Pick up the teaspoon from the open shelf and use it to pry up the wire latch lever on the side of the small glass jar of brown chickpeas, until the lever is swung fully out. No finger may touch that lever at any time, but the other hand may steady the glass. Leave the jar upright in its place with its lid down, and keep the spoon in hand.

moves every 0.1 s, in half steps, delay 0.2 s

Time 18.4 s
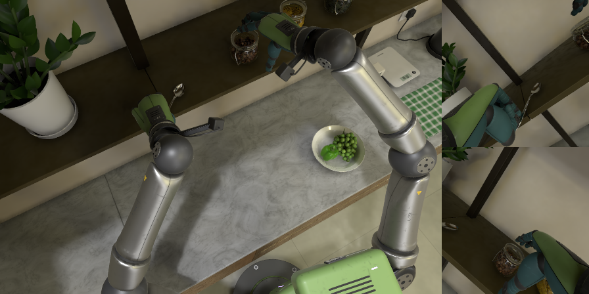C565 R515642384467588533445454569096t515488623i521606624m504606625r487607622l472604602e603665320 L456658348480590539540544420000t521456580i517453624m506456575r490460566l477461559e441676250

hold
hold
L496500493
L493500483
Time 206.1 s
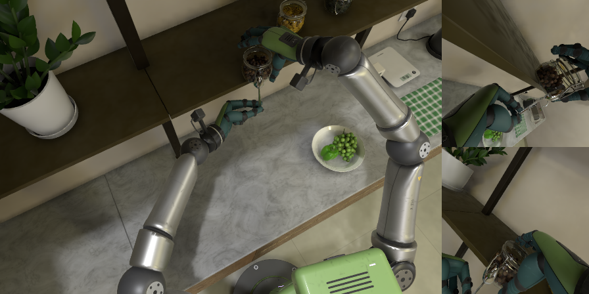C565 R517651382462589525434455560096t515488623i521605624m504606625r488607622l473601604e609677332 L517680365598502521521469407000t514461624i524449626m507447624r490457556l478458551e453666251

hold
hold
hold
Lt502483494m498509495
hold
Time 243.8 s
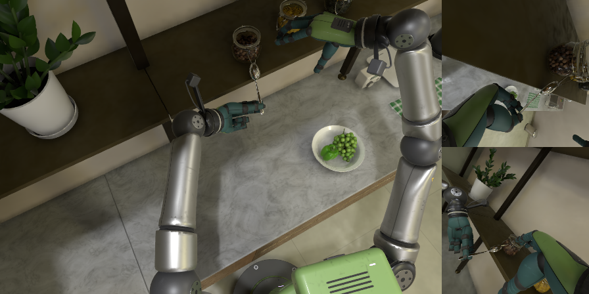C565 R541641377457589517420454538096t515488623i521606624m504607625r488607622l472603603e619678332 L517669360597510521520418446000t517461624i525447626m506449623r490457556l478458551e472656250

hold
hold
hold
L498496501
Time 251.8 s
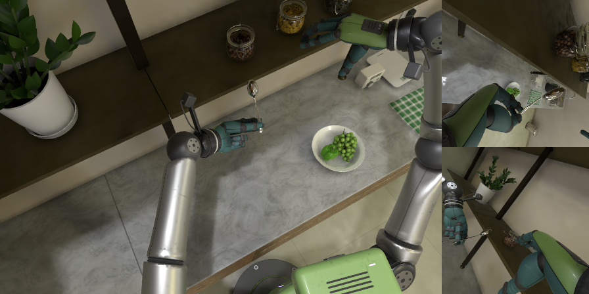C565 R553638371458589517419454537096t515488623i521606624m504607625r488607622l472603603e628678330 L515668345597510521520418446000t514461624i525449626m505447624r490457556l478458551e468654236

hold
hold
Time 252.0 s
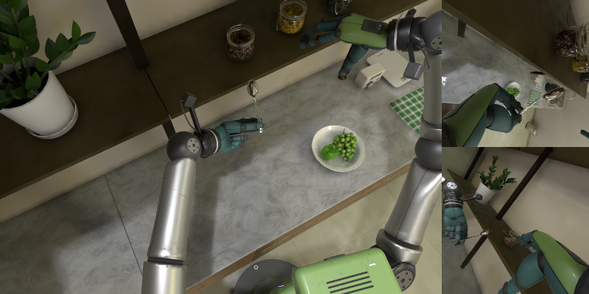C565 R553638371458589517419454537096t515488623i521606624m504607625r488607622l472603603e628678330 L515668345597510521520418446000t514461624i525449626m505447624r490457556l478458551e468654236

hold
hold
hold
hold
Lt503483494i496509497m500509495
hold
hold
hold
hold
hold
hold
hold
hold
hold
hold
hold
hold
hold
Lt502483494i498510496m500507497
hold
hold
hold
hold
hold
hold
hold
hold
hold
hold
hold
hold
hold
hold
hold
hold
hold
hold
hold
hold
hold
hold
Li498508496m499508495
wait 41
Lt501482493m500507496
hold
hold
hold
hold
hold
hold
hold
hold
hold
hold
hold
hold
hold
hold
hold
hold
hold
hold
hold
hold
hold
hold
hold
hold
hold
hold
hold
Lt502482493i498508497m499508496
done
